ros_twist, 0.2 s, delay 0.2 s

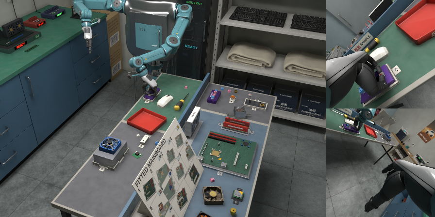R 406 -310 1012, 0 1 -100, 90 43 0, 72, tips 15 -12 123, 15 106 124, 6 44 74. L 606 187 865, 1 -6 -100, -3 -100 6, 3, tips 17 -33 106, 18 -57 108, 7 -45 62. Base. Camera 2210 803 1987, -77 -26 -58, -32 95 1

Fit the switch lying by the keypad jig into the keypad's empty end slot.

right_twist: {linear: {x: 0.000, y: 0.000, z: 0.000}, angular: {x: 0.00, y: 0.00, z: 0.00}}
right_gripper: {position: 0.072}
right_thumb: {thumb_x: 0.000, thumb_y: 0.000, thumb_z: 0.000}
right_index: {index_x: 0.000, index_y: 0.000, index_z: 0.000}
right_middle: {middle_x: 0.000, middle_y: 0.000, middle_z: 0.000}
left_twist: {linear: {x: -0.004, y: -0.001, z: -0.025}, angular: {x: 0.00, y: 0.00, z: 0.00}}
left_gripper: {position: 0.000}
left_thumb: {thumb_x: 0.005, thumb_y: -0.020, thumb_z: -0.010}
left_index: {index_x: 0.006, index_y: 0.018, index_z: -0.012}
left_middle: {middle_x: 0.000, middle_y: 0.000, middle_z: 0.000}
cmd_vel: {linear: {x: 0.000, y: 0.000}, angular: {z: 0.00}}
